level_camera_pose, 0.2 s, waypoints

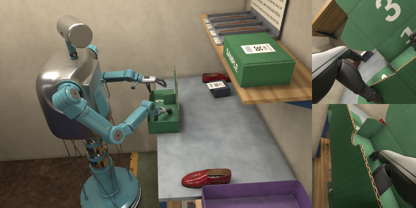R -53 1055 1229, 1 100 1, 71 -2 71, 96, tips 15 -37 105, 21 129 107, 4 131 107. L -63 956 1458, 50 87 -1, -87 50 1, 96, tips 15 13 122, 21 -104 125, 4 -106 126. Base. Camera 1901, -5 60 80, 100 8 0
R487764557501600501571498571096t500500500i500500500m500500500 L484739615550587499413550501096t500500500i500500500m500500500 B500500500

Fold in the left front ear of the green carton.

R487766557500600501571499571096t500501501m500499501 L492739610i500498500
